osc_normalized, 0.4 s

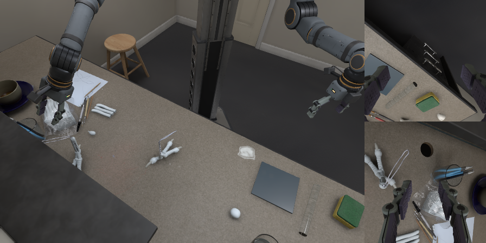R 372 -734 991, 6 -55 -83, -56 -71 43, 44. L 532 215 963, 0 0 -100, 0 100 0, 106. Camera 911 -409 1535, -61 15 -78, 21 98 2

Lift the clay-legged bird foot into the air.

[0.157, 0.149, -0.112, -0.313, -0.139, -0.307, 0.18, 0.000, 0.000, 0.000, 0.000, 0.000, 0.000, -1.00]
